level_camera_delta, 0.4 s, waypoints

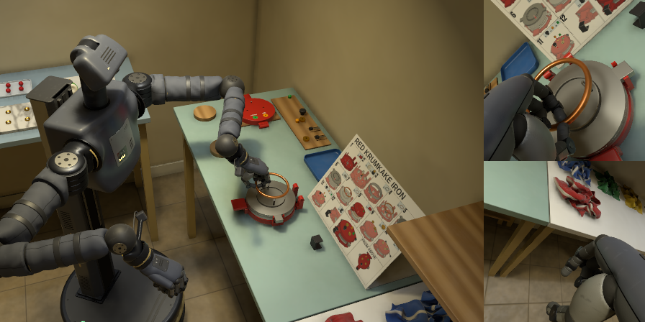R -145 1111 756, 0 100 0, 99 0 -13, 23, tips 15 20 124, 15 74 126, 6 43 74, -10 40 66, -21 39 60. L 93 1192 1221, -1 100 1, -97 -1 -23, 0, tips 18 -39 104, 19 -55 107, 7 -44 63, -10 -43 56, -22 -42 51. Base. Camera 1295, 2 66 75, 100 -4 0

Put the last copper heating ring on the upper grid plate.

R500500501500500500499t500500500i500500500m500500500r500500500l501500499 L500514496500500500500t504479484i506523481m500500500r500500500l500500500 B500500500
